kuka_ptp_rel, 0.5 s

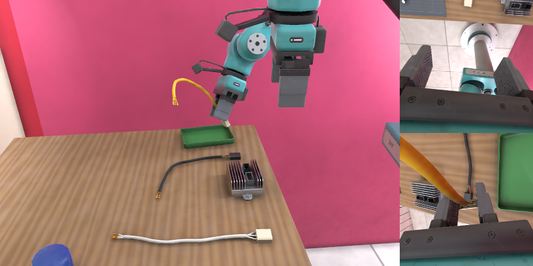R joints -16 41 103 3 15 -4, 670 -54 115, 36 43 -83, 31 -89 -33, 29. L joints -11 16 101 -21 69 19, 550 292 328, 0 0 -100, 0 -100 0, 94. Camera 640 866 548, 8 -88 -47, -100 -7 -3

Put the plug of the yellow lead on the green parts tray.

R: PTP_REL {A1 2.89, A2 4.90, A3 -6.57, A4 -22.69, A5 18.18, A6 18.13}
R: GRIP(0.0)
